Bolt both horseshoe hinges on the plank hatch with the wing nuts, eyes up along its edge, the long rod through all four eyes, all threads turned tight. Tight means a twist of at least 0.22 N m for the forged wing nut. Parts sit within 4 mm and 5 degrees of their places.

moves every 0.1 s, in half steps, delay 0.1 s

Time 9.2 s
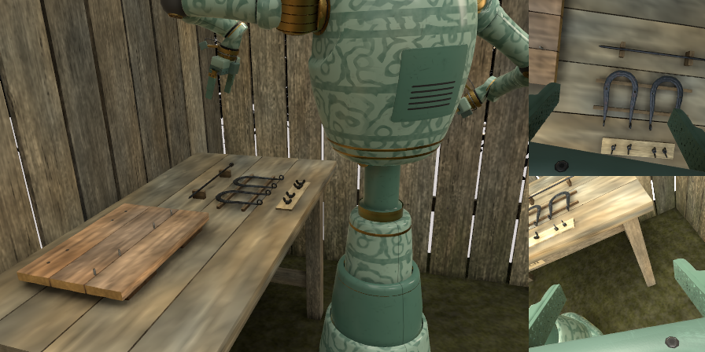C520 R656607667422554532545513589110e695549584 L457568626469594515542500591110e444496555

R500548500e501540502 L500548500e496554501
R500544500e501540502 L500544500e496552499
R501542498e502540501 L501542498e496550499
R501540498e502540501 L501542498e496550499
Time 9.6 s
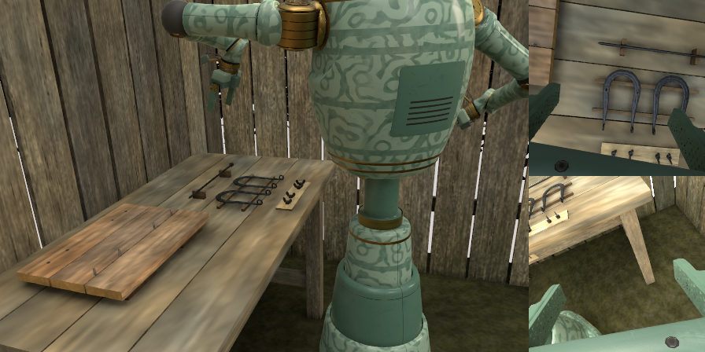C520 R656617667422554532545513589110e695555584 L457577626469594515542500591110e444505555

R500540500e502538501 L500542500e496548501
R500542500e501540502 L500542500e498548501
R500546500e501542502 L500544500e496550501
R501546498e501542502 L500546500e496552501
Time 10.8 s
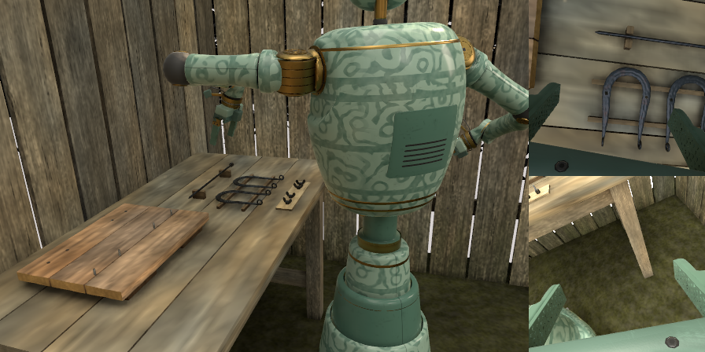C520 R657645667422554532545513589110e696583585 L457606626469594515542500591110e441539556

R498542499e499540502 L501542498e495548503
R500542500498500499500e499540502 L501542498498500499500e495550503
R500540500e499538502 L500540500e495548503
R500540500e499538502 L500542500e495548503
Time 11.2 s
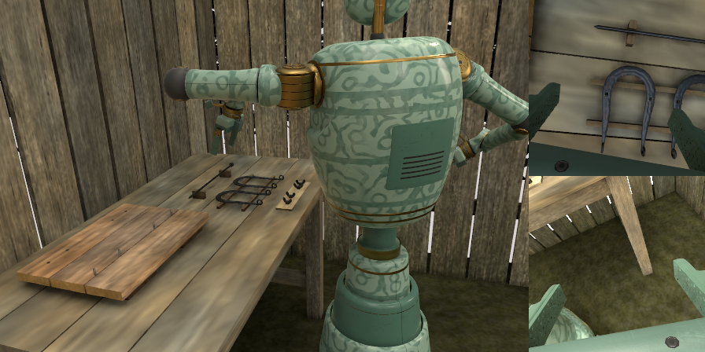C520 R656654667422554531545513589110e695589586 L457614626469594514542500591110e440547556

R500538500e500536500 L500540500e494546500
R501540498e500536500 L500540500e494548500
R501540498e499536502 L500538500e494546500
R500538500e499536502 L499540498e494546500
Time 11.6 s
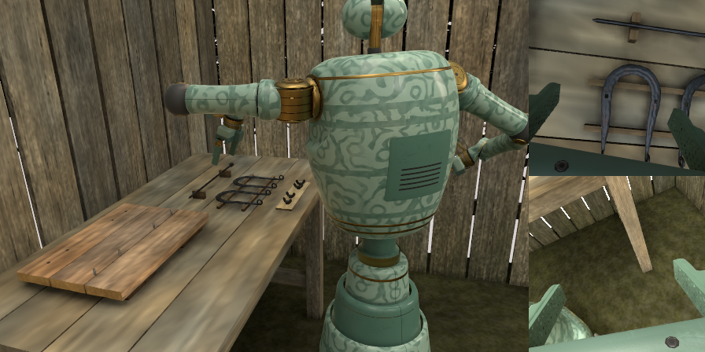C520 R656662667422554531545513588110e695597586 L457623627469594514542500591110e439557557

R500540500e499538502 L501540498e493548502
R500540500e499538502 L500540500e493548502
R500542500e499538502 L500542500e493550502
R500542500e499538502 L500542500e493552502
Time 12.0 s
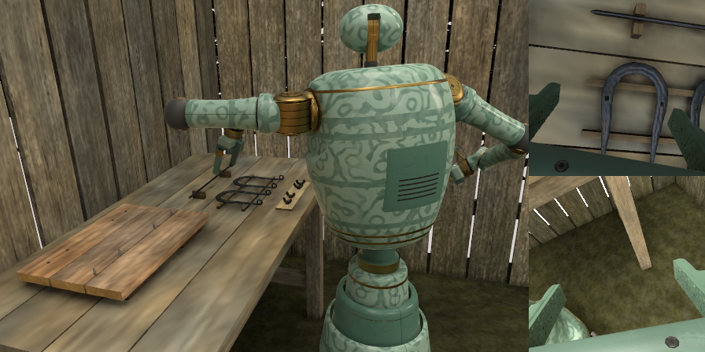C520 R656672667422554531545513588110e695607587 L457633626469594514542501591110e437570557

R501542498e498540501 L500542500e493554502
R500538500e498536501 L500538500e493550502
R500534500502500501500e500534500 L501534498e494548500
R500526500e502530499 L501526498502500501500e492544500
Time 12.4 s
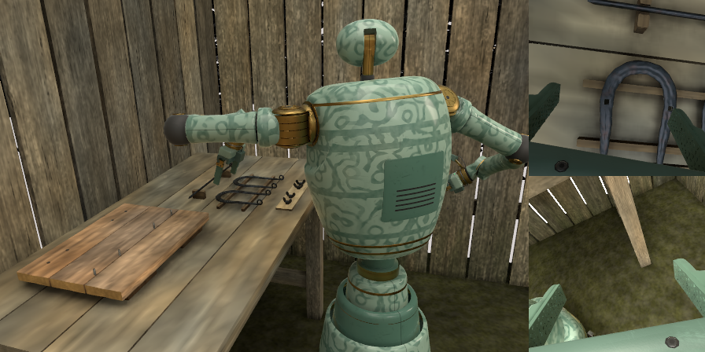C520 R656680667422554531545513588110e695613587 L457641626469594514542501591110e436579558

R499520498e501522498 L501520498e494536500
R500510500e500512500 L500510500e498522501
R500504500 Le500510500
hold
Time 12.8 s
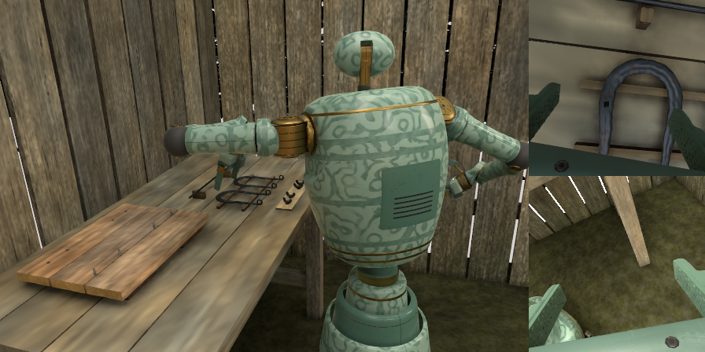C520 R656684667422554532545513589110e695618587 L457645626469594515542500591110e435587557

hold
hold
hold
L502524494500502500460
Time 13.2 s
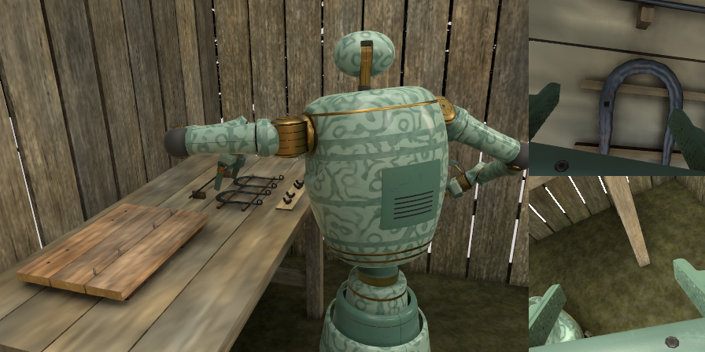C520 R656685667422554532545513589110e695618587 L457645626469594515542500591110e435587557

L503548489500502500460
L503560489500500500460
L503560490500500500462
L502552494
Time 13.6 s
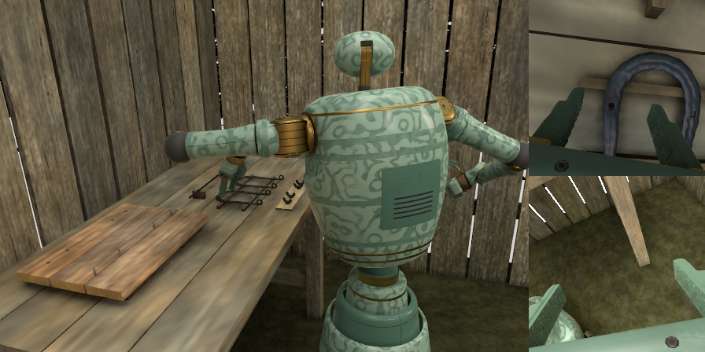C520 R656685667422554532545513589110e695618587 L458656624469594515543500590036e435591557

L501536498
L501520498
hold
hold
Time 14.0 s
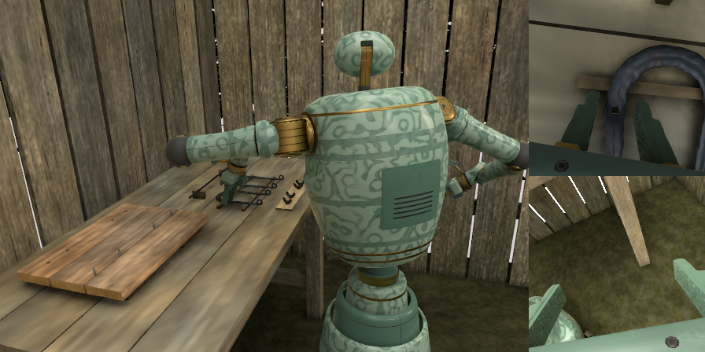C520 R656685667422554532545513589110e695618587 L458662624469594515543500590036e435594557

hold
L500500500500500500464
hold
hold
hold
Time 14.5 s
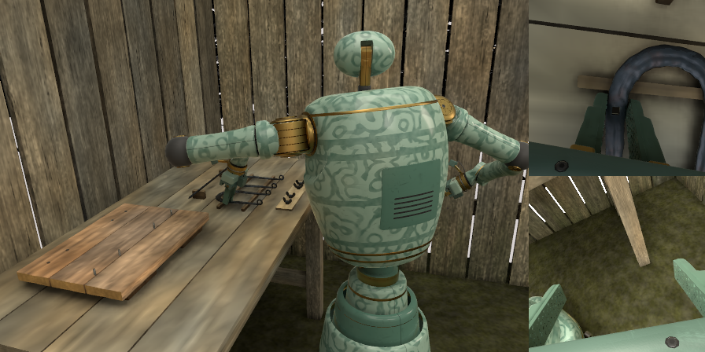C520 R656685667422554532545513589110e695618587 L458662624469594515543500590021e435594557

L500488500
L500466500
L495444494
L484430485
L466432469
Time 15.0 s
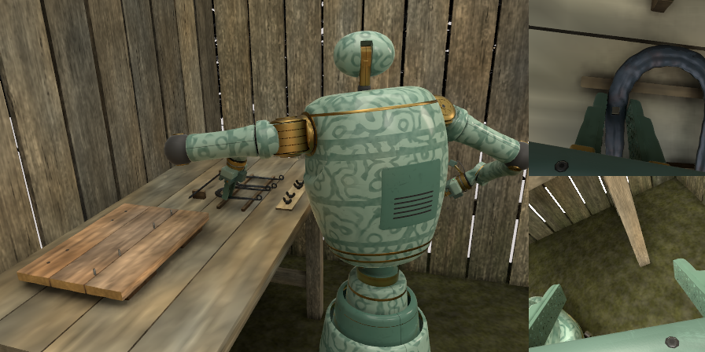C520 R656685667422554532545513589110e695618587 L457653623469594514543501590021e434589554

L446440452
L433452438
L429460430
L429470430
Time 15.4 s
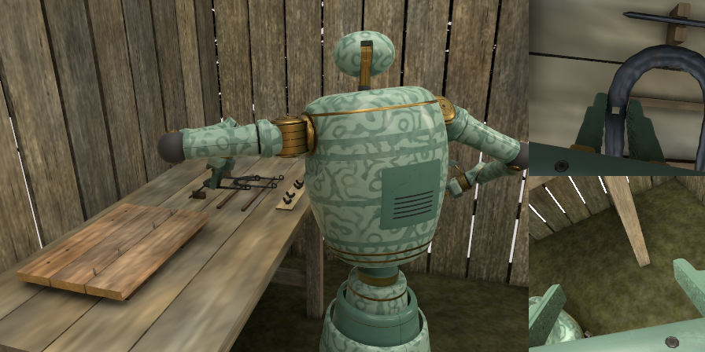C520 R656685667422554532545513589110e695618587 L447643614469594515543500590021e434585540

L430476427
L430480422
L434484420502500501500e535496406
L435488418e541500412
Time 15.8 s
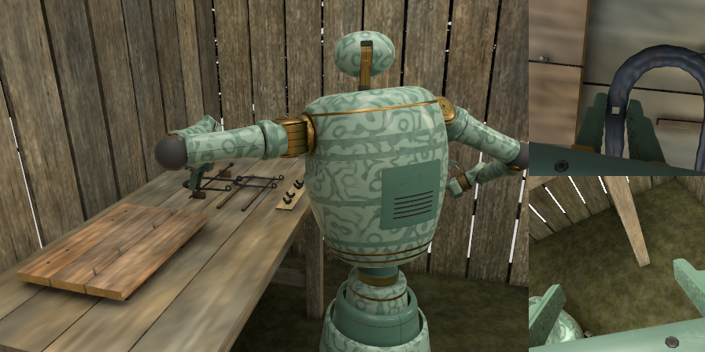C520 R656685667422554532545513589110e695618587 L431637598469594514543501590021e438582518

L438490416e544500417
L438492414
L443494414
L445498412
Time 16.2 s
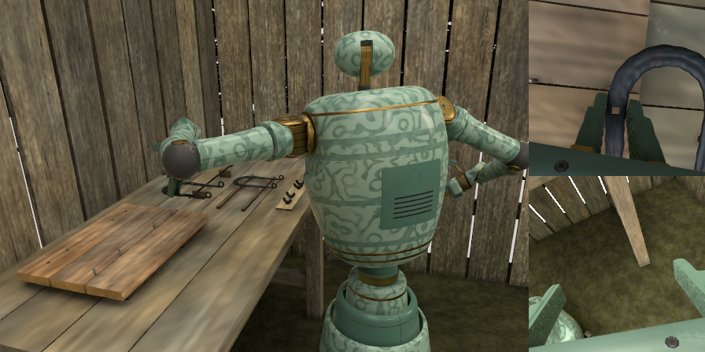C520 R656685667422554532545513589110e695618587 L417636580469594515544500590021e448582500

L446500410
L451502408e549506450
L454502404
L453502406
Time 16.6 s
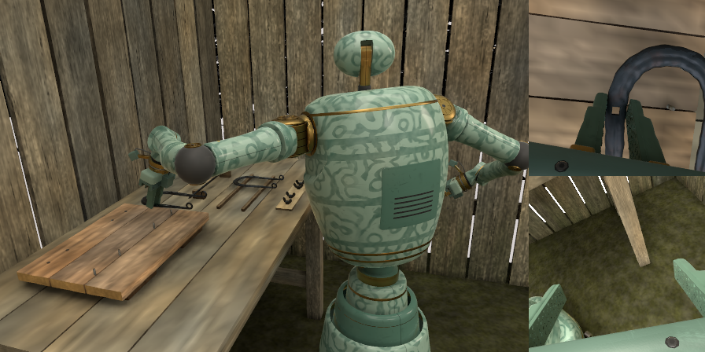C520 R656685667422554532545513589110e695619587 L405636558469594515544500590021e460582486

L454502404
L458506404e533506474
L458506404e530510478
L460508404
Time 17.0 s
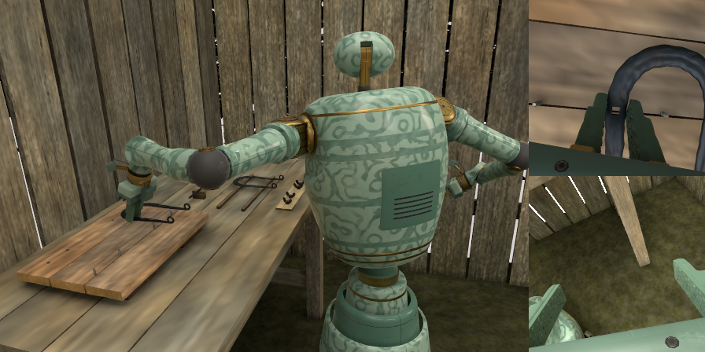C520 R656685667422554532545513589110e695618587 L395638537469594515544501590021e467583480

L466510404
L476512407502500501500
L484512416
L489510432e513512491
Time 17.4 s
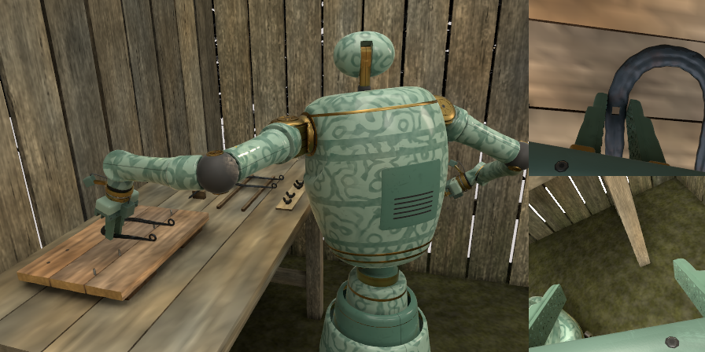C520 R656685667422554532545513589110e695618587 L388641516469594515544500590021e472584477

L493508446
L496504465
L500500485
L501498498
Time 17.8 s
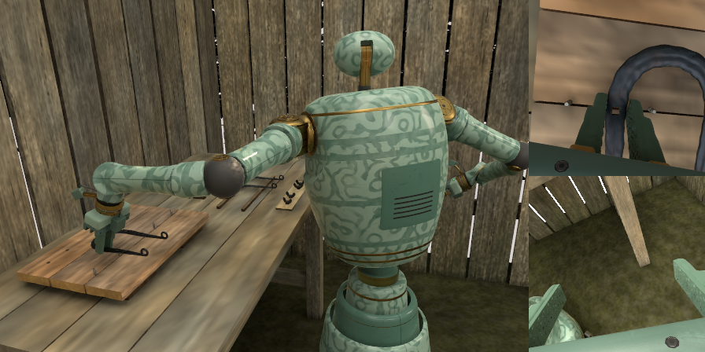C520 R656685667422554532545513589110e695618587 L387643507469594515544500590021e473585477

hold
hold
L494500479
L488504457
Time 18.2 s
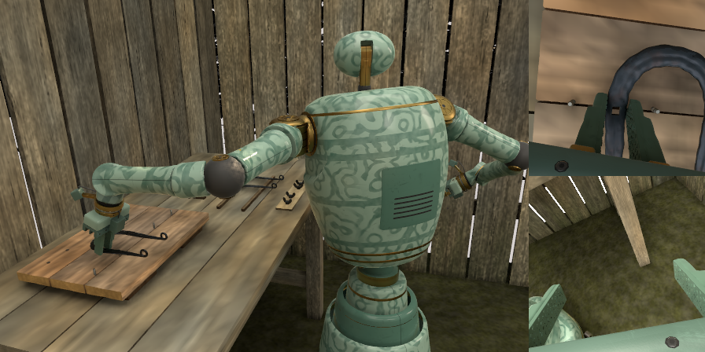C520 R656685667422554532545513589110e695618587 L387643506469594515544500590021e473585477

L487506448
L486508450500498500500
L491514468
L496518486
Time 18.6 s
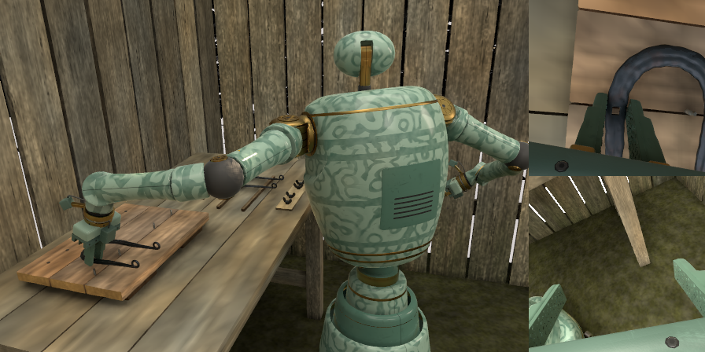C520 R656685667422554532545513589110e695618587 L384645495469594515543500590021e473586477

L499510496
hold
hold
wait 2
L502500499502500499500
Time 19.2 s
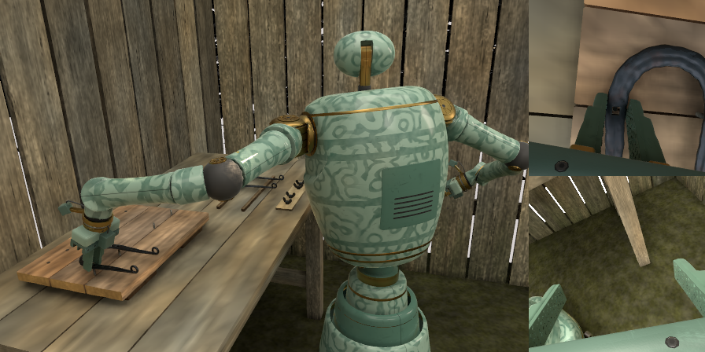C520 R656685667422554532545513589110e695618587 L383647494468594514543501590021e472587477

L502504499
L502508499
L501508498e502512501
L501508498
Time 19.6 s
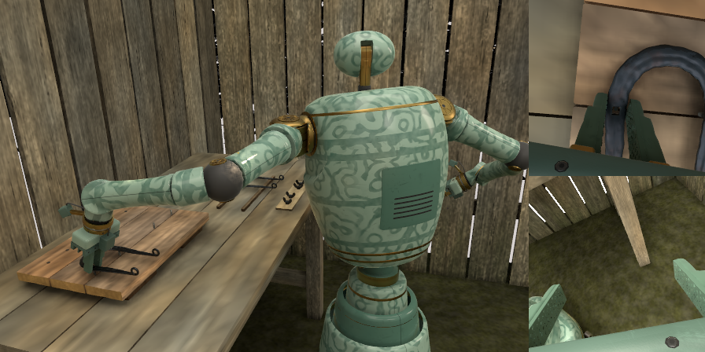C520 R656685667422554532545513589110e695618587 L384649494469594515543500590021e472587477

L502506501
L502506501
L502508501
L502508501
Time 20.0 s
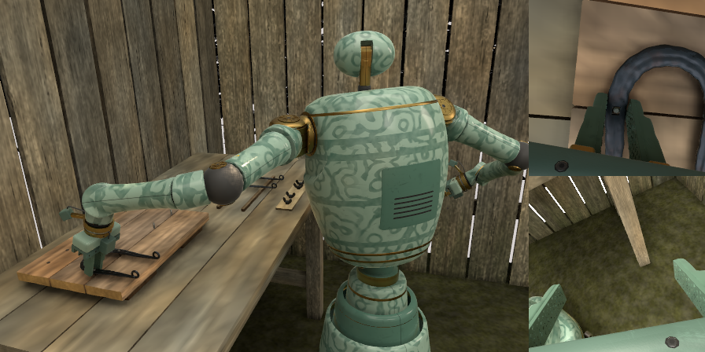C520 R656685667422554532545513589110e695618587 L383651494469594515543500590021e472589477

L502506501
L500504500
hold
hold
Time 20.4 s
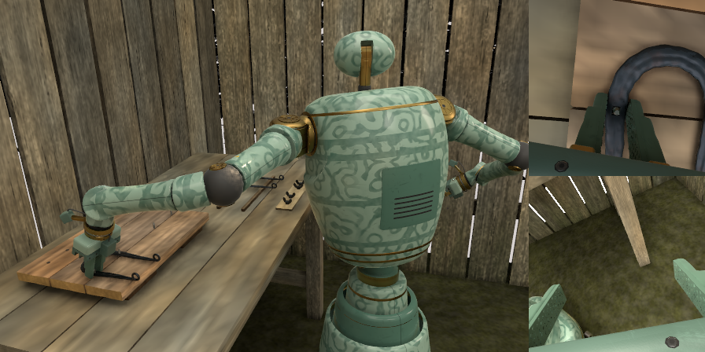C520 R656685667422554532545513589110e695618587 L384652494469594515543500590021e472590478

hold
L500498500
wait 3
L500500500500500500513
hold
hold
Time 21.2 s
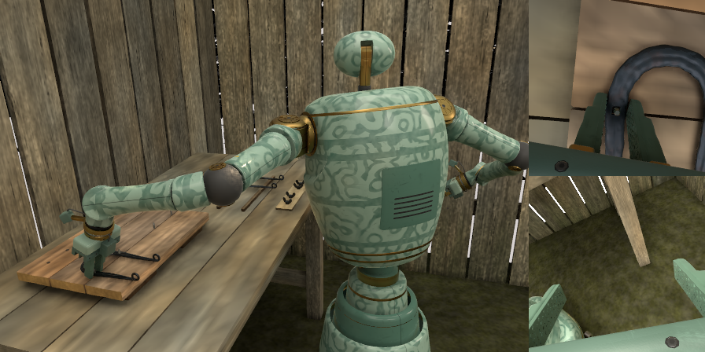C520 R656685667422554532545513589110e695618587 L383652494469594515543500590034e472590478

hold
L500490500
L502466501
L504446514498504499500
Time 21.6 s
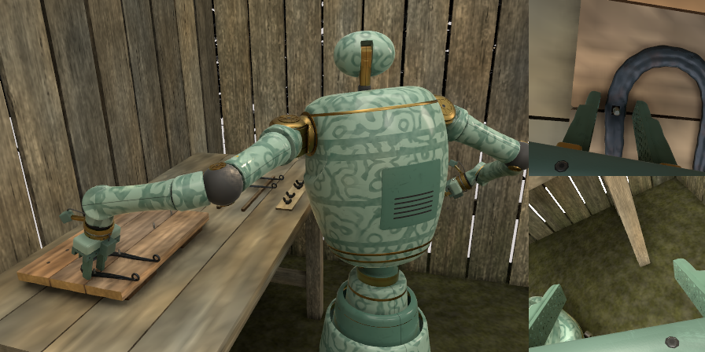C520 R656685667422554532545513589110e695618587 L383651494469594515543500590034e472588477

L506442543494512500500
L509450574491520502503e493470504
L515462594489524501500e489476507
L526472600489526501500e487478509
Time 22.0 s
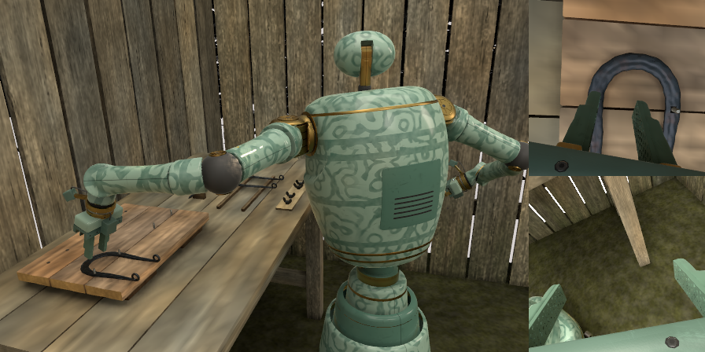C520 R656685667422554532545513589110e695618587 L385639505470594513552505585037e471581478

L538480601489526503500e492478506
L548484598491524503500e494484505
L554486598493524504500
L559488595494526505503
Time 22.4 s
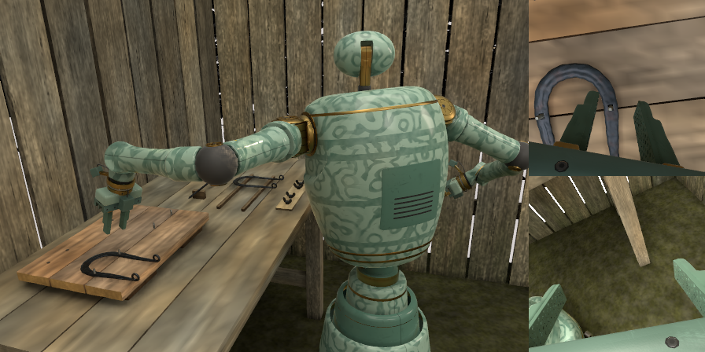C520 R656685667422554532545513589110e695618587 L393635527469595511567513574037e469577479

L561488594497526503500
L564490592499528504500e484500512
L564492592501528504500e482506511
L564492592501528504503e476504518
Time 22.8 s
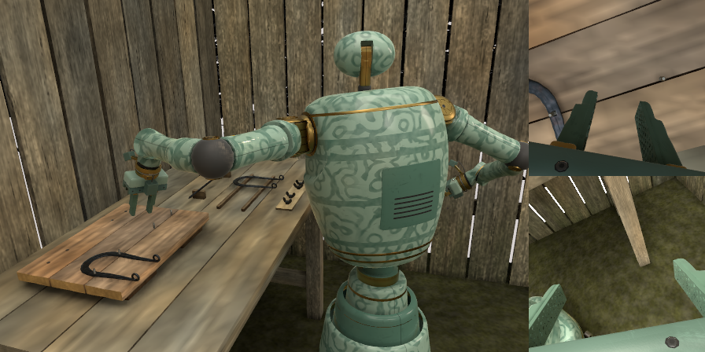C520 R656685667422554532545513589110e695618587 L405633545469594514578517561040e467576481

L563492594501530502500e467502526
L563494596502530501500e458504535
L560496598504530501500e454506540
L558496599504532499500e449508551
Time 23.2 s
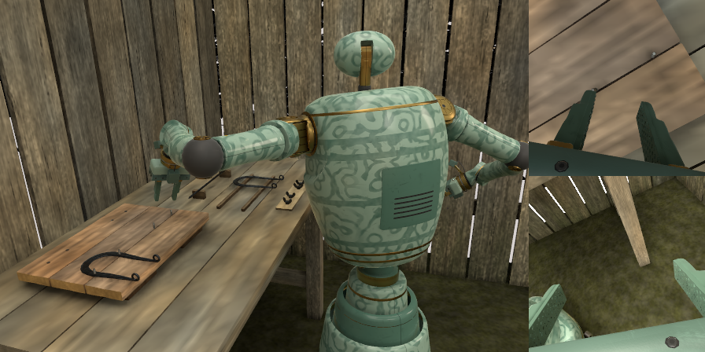C520 R656685667422554532545513589110e695618587 L420631568470593522589519540043e458577488

L555498600502532499500e444510562
L558500599501530498504e441514570
L560500598501530496500
L561500594501530496500
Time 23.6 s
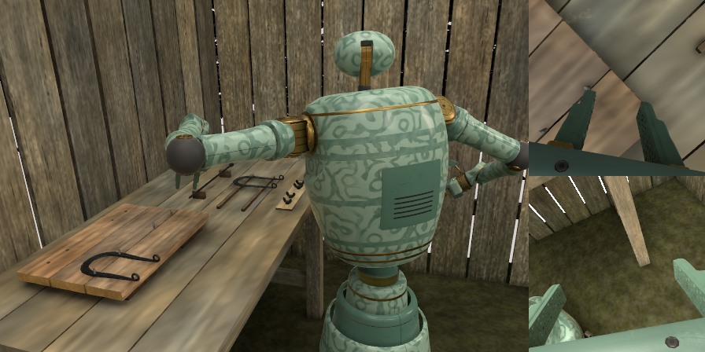C520 R656685667422554532545513589110e695618587 L433631590477593529596518519047e445579503

L567504589499530496500
L575506583497528497500
L586506574495528496500
L592506561491528495504
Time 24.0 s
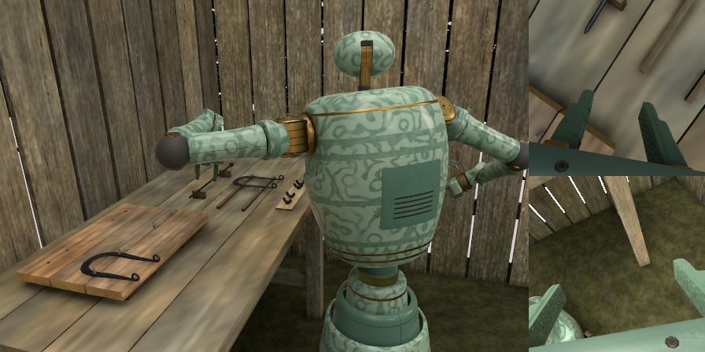C520 R656685667422554532545513589110e695618587 L446632607484594531599516500047e438581519

L598510549487528496500
L604512538484528497500
L609512527482528497500e499510615
L612514517480528496500e507504615
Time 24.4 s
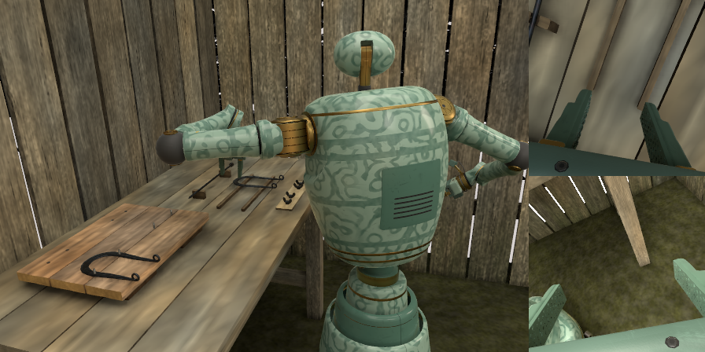C520 R656685667422554532545513589110e695618587 L466634618493597525597513479051e434586542

L611516506480528498500
L607522497479530500504
L605526490482532499500
L600532486484530497500
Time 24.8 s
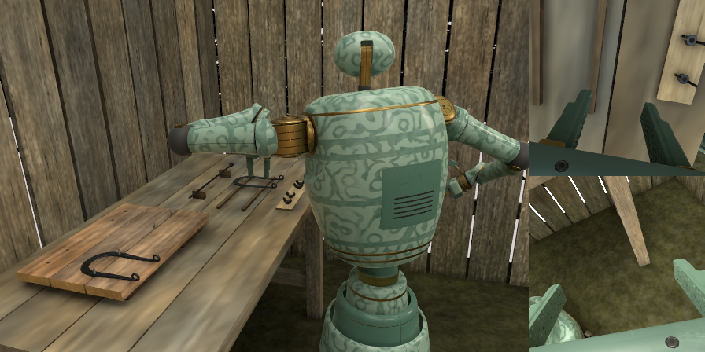C520 R656685667422554532545513589110e695618587 L490638620497599511590507457055e437587567

L586536484486528498500
L565538486490522497500
L538540491497512497500
L516536494499506498500
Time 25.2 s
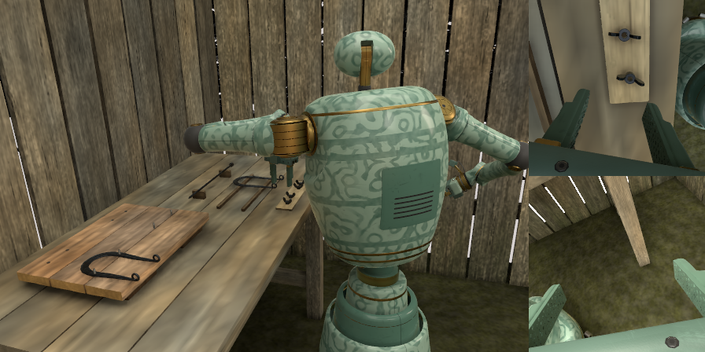C520 R656685667422554532545513589110e695618587 L509646618499600501580501439055e445592584

L505520497
L500506500500500500500
L500498500
hold
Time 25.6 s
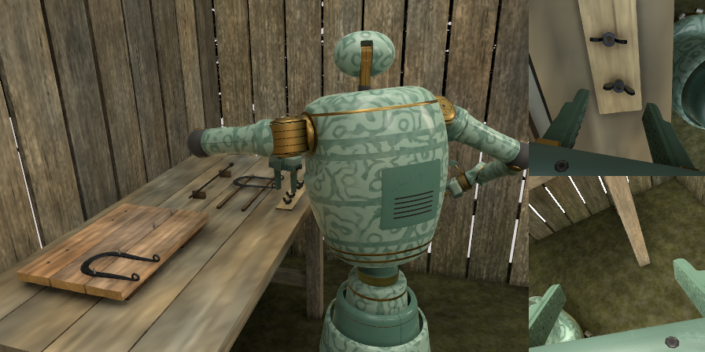C520 R656685667422554532545513589110e695618587 L511651617500600500578500437055e446595585

L500506500500500500497
L504528501
L506544500500500500496
L504544499
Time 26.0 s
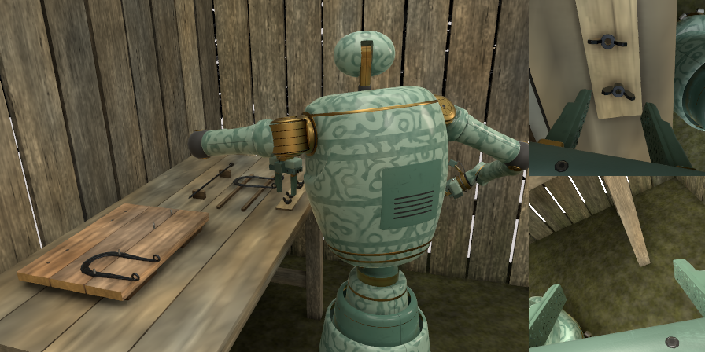C520 R656685667422554532545513589110e695618587 L512656617500600500578500438048e447598586

L500532500
L500516500
L500504500
hold
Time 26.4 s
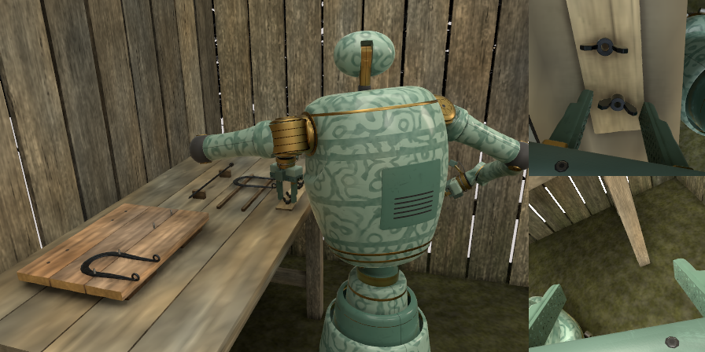C520 R656685667422554532545513589110e695618587 L512660618500600500578500438048e447600585

hold
hold
L500498500500500500479
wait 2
L501500498
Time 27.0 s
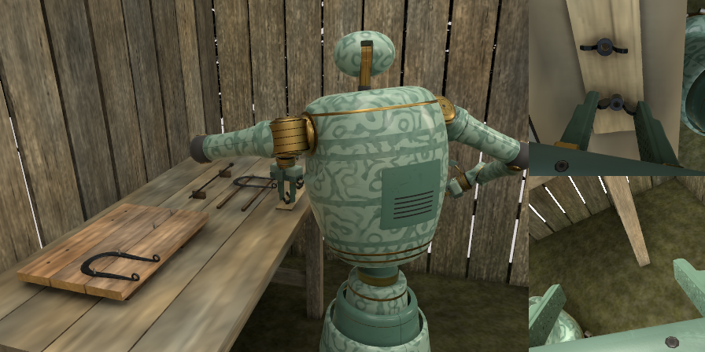C520 R656685667422554532545513589110e695618587 L512660618500600500578500438037e447600585

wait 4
L500498500
L498478499
L496454501502498501500
L480438504502486499500
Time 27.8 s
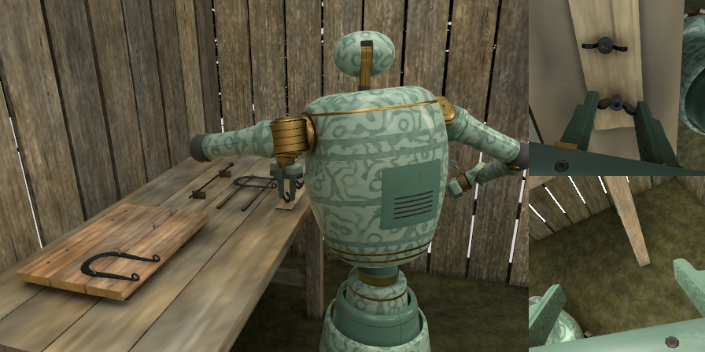C520 R656685667422554532545513589110e695618587 L512657618500600500578500438037e447600585

L456432508504470499500
L431432513507456498500
L414438516509446497500
L400448514514440496500
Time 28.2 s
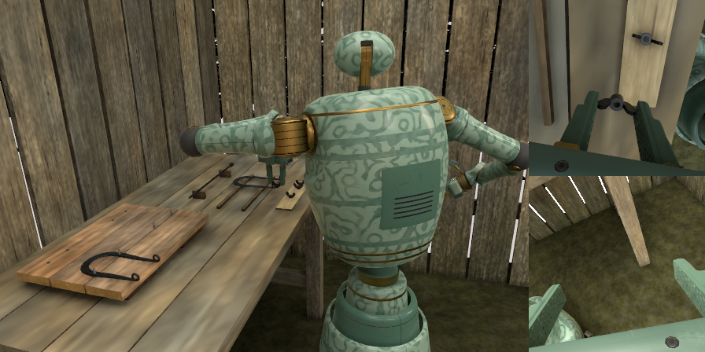C520 R656685667422554532545513589110e695618587 L501643620501600505591501459037e442592578

L391456509518438497500
L387466499520440498500
L388474491521442498500
L389478481521444500500
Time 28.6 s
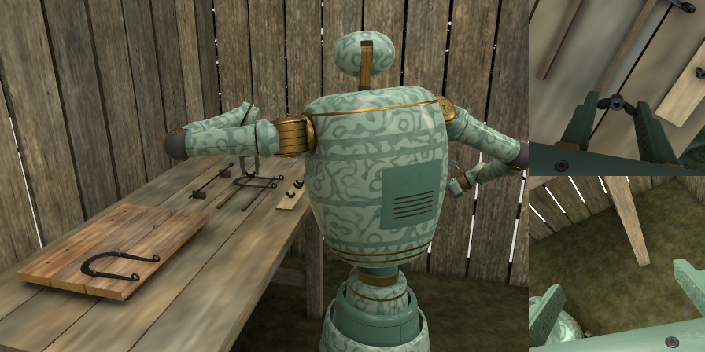C520 R656685667422554532545513589110e695618587 L477634621500598518600500503037e435588556

L390480471519446499500
L391484459519446499500
L395488447516446501500
L401490434513446500500
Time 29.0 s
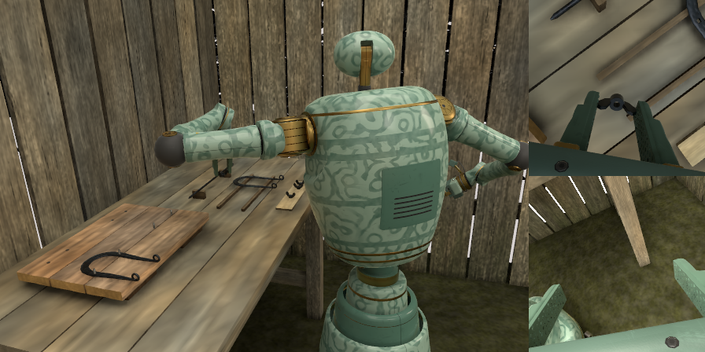C520 R656685667422554532545513589110e695618587 L451630612489594531588495547037e436582525

L410490425511446499500
L421492416507446498500e541480406
L427494409505444497500e546482411
L436498401506444495500e554480418
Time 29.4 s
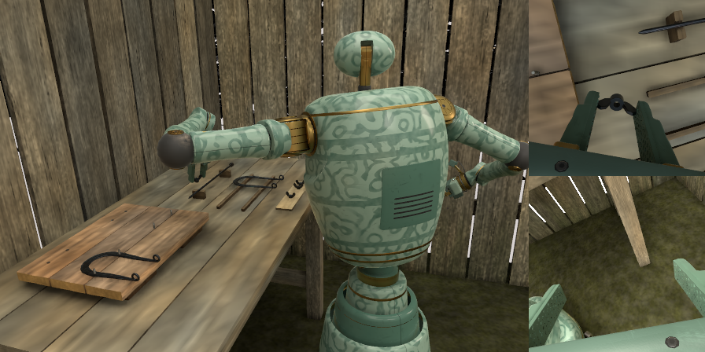C520 R656685667422554532545513589110e695618587 L433629594478593531562489578037e445577504

L444500395504442495500e557484421
L446500394504440493500e557494429
L445500393504440493500
L441504397503442490500
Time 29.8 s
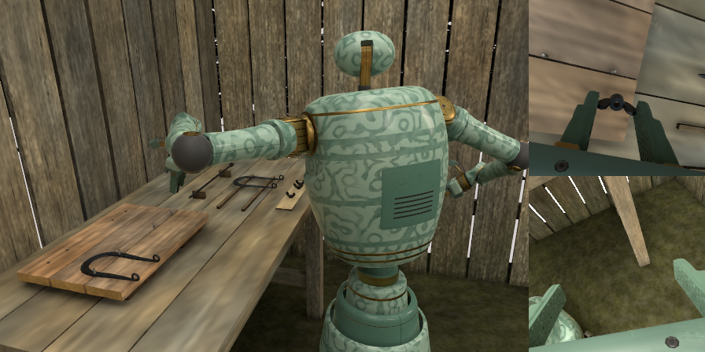C520 R656685667422554532545513589110e695618587 L422628574471593524528484595037e455575492

L438504400502442488500
L434504401500442485500
L434506401499442483500e514500489
L438506400499444481500
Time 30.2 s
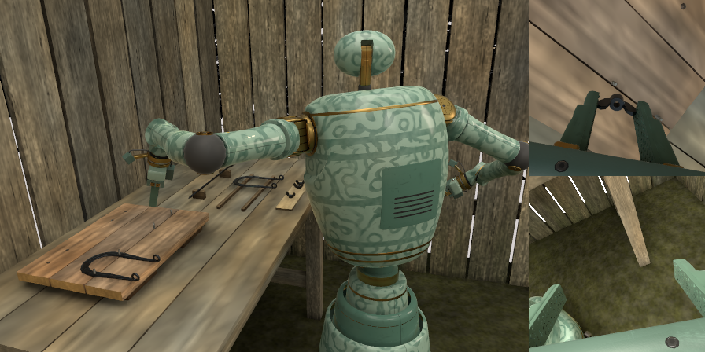C520 R656685667422554532545513589110e695618587 L407630549474596512479482596037e464574484

L441506399498444479500
L447504398498444479500
L450504395498444480500
L453504392498444480500e486498512
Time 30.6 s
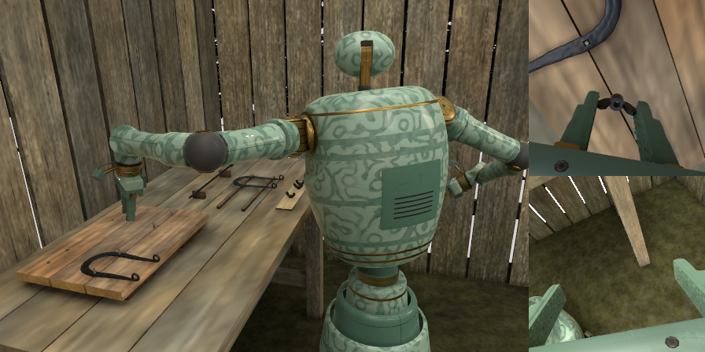C520 R656685667422554532545513589110e695618587 L397631530485599505443487581037e464573484

L455506392497444482500e480502517
L462506397498444485500e480502517
L468504398497448489500
L473508410498454493500
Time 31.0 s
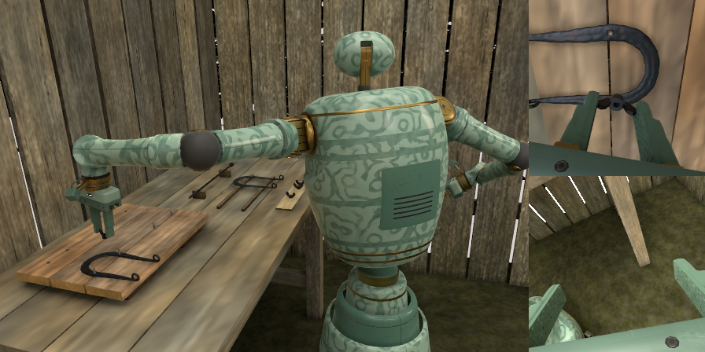C520 R656685667422554532545513589110e695618587 L388632506497600501414497550037e461572487

L477516430497464495500
L487526461499478498500
L494534486
L498524499
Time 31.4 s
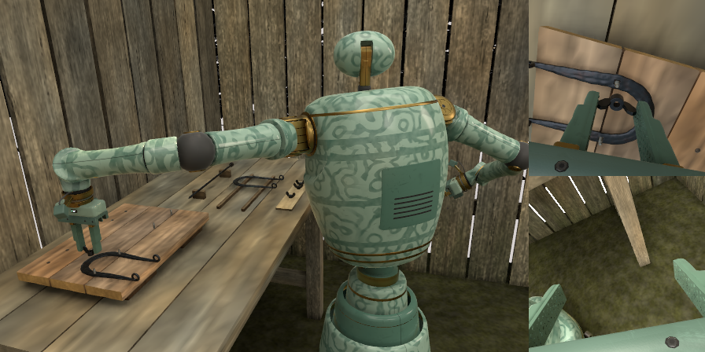C520 R656685667422554532545513589110e695618587 L384638493500600500404500530037e457575490

L499510502
hold
hold
hold
L500502500
